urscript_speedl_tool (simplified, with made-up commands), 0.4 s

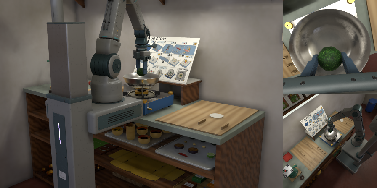R 0 292 1787, 0 100 0, 57 0 -82, 55. Base. Camera 508, 0 23 97, 100 0 0

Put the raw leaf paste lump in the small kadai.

speedl(in_tool([0.001, 0.001, 0.107, 0.00, 0.00, 0.00]), a=5)
rq_move(141)
set_base([0.000, 0.000, 0.000])
